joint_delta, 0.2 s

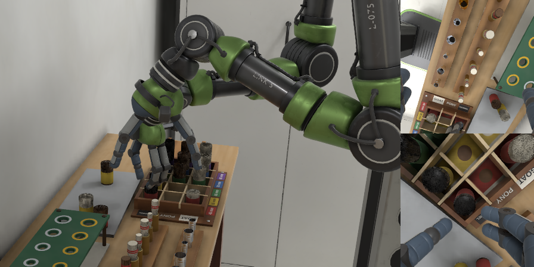R joints -35 -4 95 -39 -81 -101, 424 -64 79, 0 0 -100, -76 65 0, 34, tips 0 -26 145, 12 24 146, -12 24 146. L joints -20 -22 134 -22 -79 -147, 360 161 223, 0 0 -100, 96 26 0, 126, tips 0 75 145, 12 -74 147, -12 -74 147. Torso joints 820. Base. Camera 160 1187 675, 11 -93 -36, -99 -14 5

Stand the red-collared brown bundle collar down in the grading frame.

R487531475519558414499t500500500i500500500m500500500
